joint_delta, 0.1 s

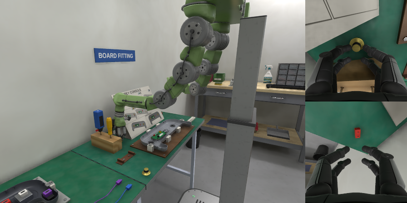R joints 26 17 -4 87 153 91 91, 566 -431 101, 38 -18 -91, 77 61 20, 29, tips 18 -23 147, 18 22 147, -18 22 147, -18 -22 147. L joints 0 13 14 61 144 99 134, 559 220 29, 10 10 -99, -96 28 -7, 26, tips 19 23 146, 18 -19 145, -18 -21 146, -18 21 146. Torso joints 796. Base. Camera -146 925 519, 51 -82 -25, -85 -52 -1

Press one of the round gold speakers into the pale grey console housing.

R500500500500500500500501t500500500i500501500m500500500r500500500 L500502496497503492504513t500503501i500491502m500495501r500504501 B500500500
